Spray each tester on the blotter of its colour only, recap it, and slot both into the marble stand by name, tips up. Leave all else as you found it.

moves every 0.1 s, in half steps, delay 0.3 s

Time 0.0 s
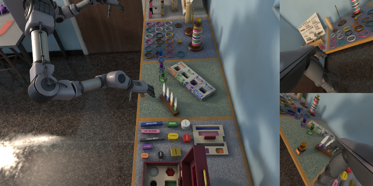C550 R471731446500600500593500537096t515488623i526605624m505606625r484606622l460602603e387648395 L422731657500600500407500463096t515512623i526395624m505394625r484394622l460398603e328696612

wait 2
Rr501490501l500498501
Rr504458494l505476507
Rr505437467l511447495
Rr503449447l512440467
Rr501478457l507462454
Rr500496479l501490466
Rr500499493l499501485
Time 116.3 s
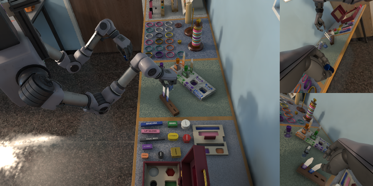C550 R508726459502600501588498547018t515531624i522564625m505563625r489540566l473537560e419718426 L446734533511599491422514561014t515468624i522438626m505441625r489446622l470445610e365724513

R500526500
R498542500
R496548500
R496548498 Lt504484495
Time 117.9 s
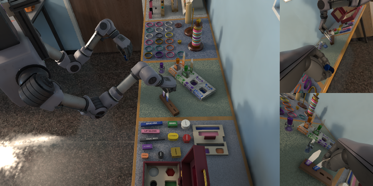C550 R507739459502600501588498547000t515539625i521552626m505553626r489540566l473537560e414722423 L446734533511599491422514561014t514468624i522438626m505441626r489446622l470445610e364724513

R500488502t502513495i499492497r500500497l500500497 L500488500500496500500
R502468502t502513495i499490496r500500497l500500498 L502478498500494500500
R502424502r500500497l500500498 L502480498500494500500
R504386502r500500497l500500498 L502488500
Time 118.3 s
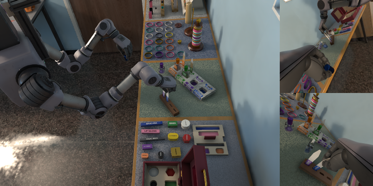C550 R507739459502600501588498547000t515541624i521552626m505553625r489540564l473537557e414722423 L446734533511599491422514561014t514468624i522438626m505441626r489446622l470445610e364724513

R504370502
R500374504500496498500i499492497r500501497l500501498 L500498502t504484495
R491392515504486494500
R480412527509472487500
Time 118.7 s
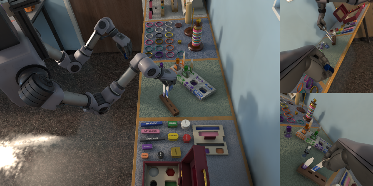C550 R507723459502600501588497547000t515541624i521551626m505552625r489540560l473538554e419718426 L446731533511599492420514558014t514468624i522438626m505441626r489446622l470445610e365724513

R471440542513456479500r500501498l500501498
R465464549516446475500
R462492555518440473500
R462514553518440473500i499491496r500501500l500501499
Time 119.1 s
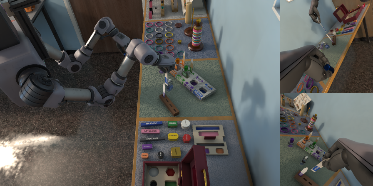C550 R505702463508599506581490558000t515541624i521552626m505552625r488541557l473538553e426711432 L446731533511599492420514558014t515468624i522438626m505441625r489446622l470445610e365724513

R462528553518440473500
R464532555518438473500
R464534555520438473500
R466534555520438473500
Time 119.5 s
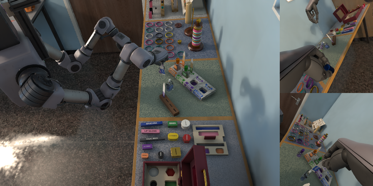C550 R498700475522595524547469583000t515541624i521551626m505552625r488542556l472540551e421715430 L446731533511599492420514558014t515468624i522438626m505441625r489446622l470445610e366724513

R466532553520440473500
R466532555520438473500
R468534554520440473500
R468534554520438473500
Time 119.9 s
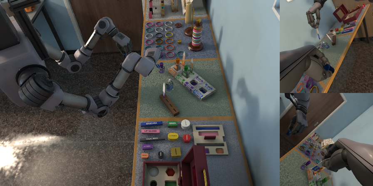C550 R490707488524584548495452587000t515541624i521552625m505552625r488543556l472540550e418721422 L446731533511599492420514558014t515468624i522438626m505441625r489446622l470445610e365724513

R468534554518438473500
R470532556518440473500
R470532558518438473500
R470532558518438473500
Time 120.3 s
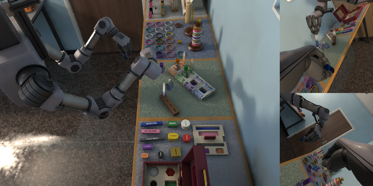C550 R483712498517574565456446572000t515541624i521552625m505552625r488543556l472540550e421720420 L446731533511599492420514558014t515468624i522438626m505441625r489446622l470445610e365724513

R472528554518442473500
R473526550516448475500
R480518535511462481500
R489510519505478490500
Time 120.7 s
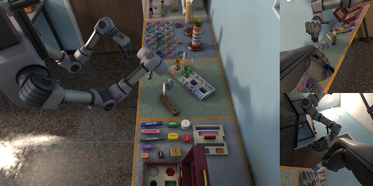C550 R476718512497562579419453534000t515541624i521552625m505552625r488543556l472540550e430709429 L446731533511599492420514558014t515468624i522438626m505441625r489446622l470445610e365724513

R496506506
hold
hold
R500500500
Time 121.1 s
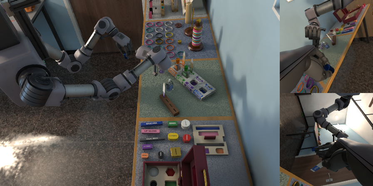C550 R472721517487558581410459514000t515541624i521552625m505552625r488543556l472540550e434702435 L446731533511599492420514558014t515468625i522438626m505441625r489446622l470445610e365724513

B501499500
B504494497
B510483491
B516470485
B522458480
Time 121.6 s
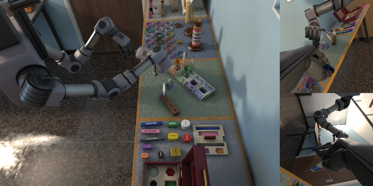C550 R473721517487558581410459515000t515541624i521552625m505552625r488543556l472540550e435702434 L447731533511599492420514558014t515468625i522438626m505441625r489446622l470445610e366724512

B527450476
L500500498 B531444473
B532442471
B530443472
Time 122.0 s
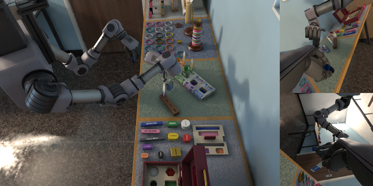C550 R491721500492558581411459520000t515541624i521552625m505552625r488543556l472540550e449702420 L466731517510599491423514562014t515468625i522438626m505441625r489446622l470445610e384724501

B528447474
B524454478
B520464482
B513477488
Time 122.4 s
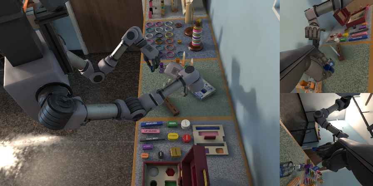C550 R518721473498558582413459527000t515541624i521552625m505552625r488543556l472540550e469702397 L494731492510599490428514568014t515468625i522438626m505441625r489446622l470445610e411724483

hold
hold
hold
Lt502484495
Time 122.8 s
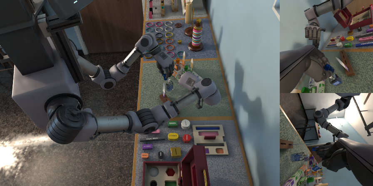C550 R530721459501558582414459530000t515541624i521552625m505552625r488543556l472540550e478702385 L506731479509599490431514571014t515468625i522438626m505441625r489446622l470445610e423724474

hold
hold
hold
hold
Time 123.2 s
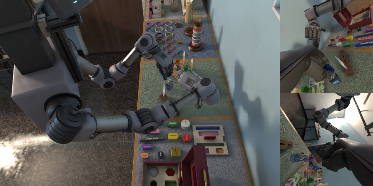C550 R528721460501558582414459530000t515541624i521552625m505552625r488543556l472540550e477702386 L505731480509599490431514571014t515468624i522438626m505441625r489446622l470445610e422724474

hold
R500514498500502500500 L500504500
R496534496500504500500 L502512500500502500500
R494568494500506500500 L504536498500508500500
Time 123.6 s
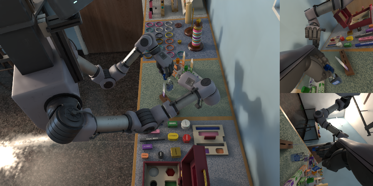C550 R529721460501558582414459530000t515541624i521552625m505552625r488543556l472540550e477702386 L505731480509599490431514571014t514468624i522438626m505441626r489446622l470445610e422724474

R491588493500508500500 L506554494500512500500
R490580499500508500500 L502550496
R488560503 L500534498
R492528507500502498500 L498520500
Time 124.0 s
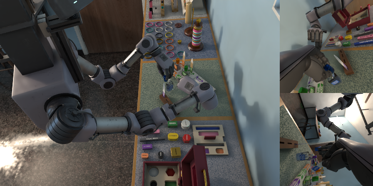C550 R528733459504558582415459533000t515541624i521552625m505552625r488543556l472540550e475705384 L506737480509599489434514574014t514468624i522438626m505441626r489446622l470445610e422724474

R496512504 L498518500500500502500
L496520500t504483495i499516494m500503498
R498502500 L494520500498500504500t504481494i499517494m500504498r500498501
Lt504478493i498518493
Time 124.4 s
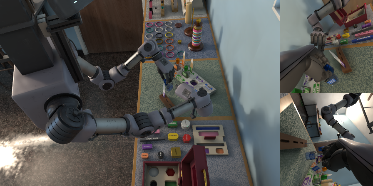C550 R526741460506558581416460535000t515541624i521552625m505552625r488543556l472540550e473706384 L506741479509599489435514575014t514468624i522438626m505441626r489447621l470445610e421725473

Lt504477492i498519493
hold
Rt503514495i499491497 Lm500504498
hold
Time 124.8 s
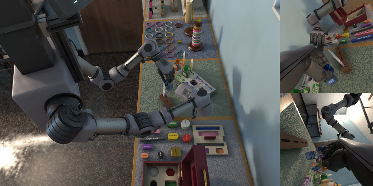C550 R526741460506558581416460535000t515541624i521552625m505552625r488543556l472540550e473707385 L506743479509599489436514575013t515468625i522438626m505441625r489447620l470445610e420725473

hold
R496500500
hold
hold
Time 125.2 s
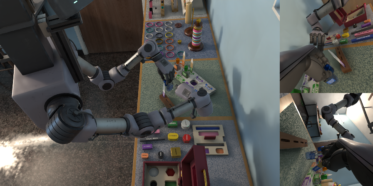C550 R526741460506558581416460535000t516541624i521552626m505552625r488543556l472540550e473707385 L506743479509599489436514575013t515468625i522438626m505441625r489447620l470445610e420725473

hold
R496486502 L496508500
R495464508 L496498502
R491420521 L496476502
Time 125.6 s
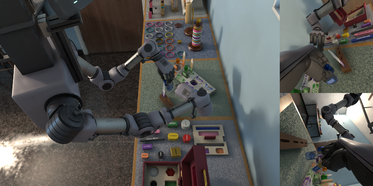C550 R526741460506558581416460535000t516541624i521552626m505552625r488543556l472540550e473707385 L506743479509599489436514575013t515468625i522438626m505441625r489447620l470445610e420725473

R490382531 L496452504
R489366539 L497434516500502504500t504480493i499518493m500503499r500501500
R489368543 L492432535502504504500t503484495i499515494m500502499
R487388543 L480458564504506506500t504483495i499516494
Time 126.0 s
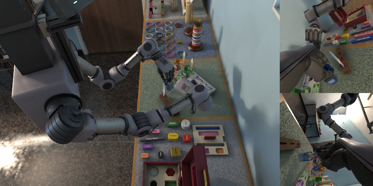C550 R525730463507558581416460535000t516541624i521552626m505552625r488543556l472540550e471708386 L505739479508599489435514575013t515468625i522438626m505441625r489445622l470445610e421725473

R487406539 L468484582504508506500t503484495i499515494
R490432529 L464506589505508508500t503482494i499516494
R493458519 L468516582504508506500t503483495i499515495m500501500
R498482506 L478518558502506504500
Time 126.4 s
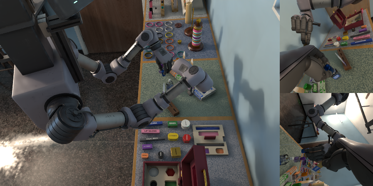C550 R522702472507558581416460536000t516541624i521552626m505552625r488543556l472540550e470702396 L502729491504600491438509578014t515469625i522439626m505441625r489446622l470445610e422720487

L486512533502504502500
R500500500
hold
L500500500
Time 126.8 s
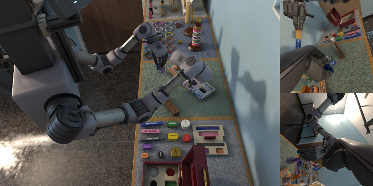C550 R521697474506558581416460535000t516541624i521552626m505552625r488543556l472540550e471700398 L496731504501600493441506581014t515468625i522438626m505441625r489447622l470445610e417717499

hold
hold
hold
R502500500
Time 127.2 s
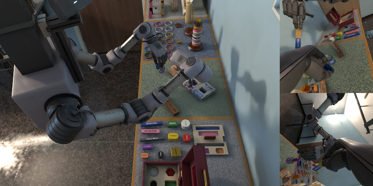C550 R521697474506558581416460535000t516541624i521552626m505552625r488543556l472540550e471700398 L496731504501600494441505581014t515468625i522438626m505441625r489447622l470445610e417717499

hold
R502500500
hold
hold
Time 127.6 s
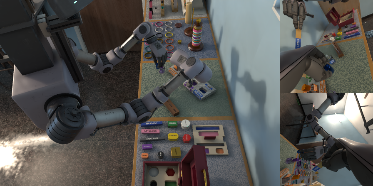C550 R521697474506558581416460535000t516541624i521552626m505552625r488543556l472540550e471699398 L496731504501600494441505581014t515468625i522438626m505441625r489447622l470445610e417717499

B500500495
B500500481
B500499463
B500499449
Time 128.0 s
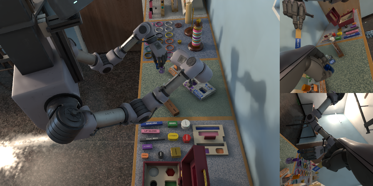C550 R522697474507558581416460536000t516541624i521552626m505552625r488543556l472540550e471699398 L496731504500600494441505581014t515468625i522438626m505441625r489447622l470445610e418717499

B500499447
B500499454
B501499473
hold
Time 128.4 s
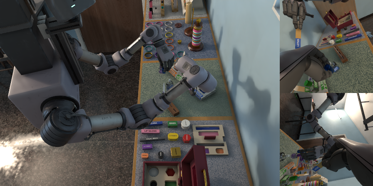C550 R530697456517558580421460546000t516541624i521552626m505552625r488543556l472540550e470699387 L509731489500600494452505588014t515468625i522438626m505441625r489447622l470445610e430717494

hold
hold
hold
hold
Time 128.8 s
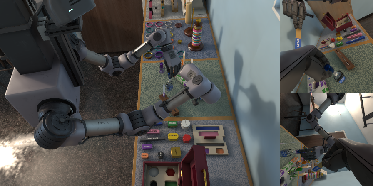C550 R532697449521558579423460550000t516541624i521552626m505552625r488543556l472540550e469699383 L513731483499600494456505590014t515468625i522438626m505441625r489447622l470445610e434717492

hold
hold
L500512500
L498524498
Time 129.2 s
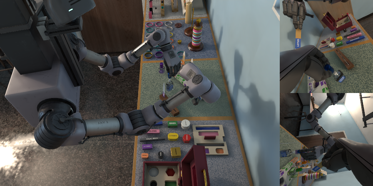C550 R532697450521558579423460550000t516541624i521552626m505552625r488543556l472540550e469699383 L513731483499600494456505590014t515468625i522438626m505441625r489447622l470445610e434717492

L498524498
L500512498
hold
Rt502513495i499490496m500496498 L500500500
